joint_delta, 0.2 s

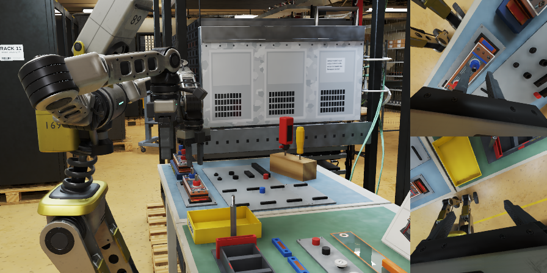R joints -8 105 32 134 -63 96 -129, 272 -297 231, 0 0 -100, 0 -100 0, 110. L joints 113 38 -119 126 -83 68 -152, 336 126 92, 0 0 -100, 81 58 0, 34. Torso joints 431. Base. Camera 339 -1243 424, 3 98 -17, 100 -3 -2

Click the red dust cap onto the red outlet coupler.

R501501501499501501499500 L506498487424535504577500 T499 B500500500
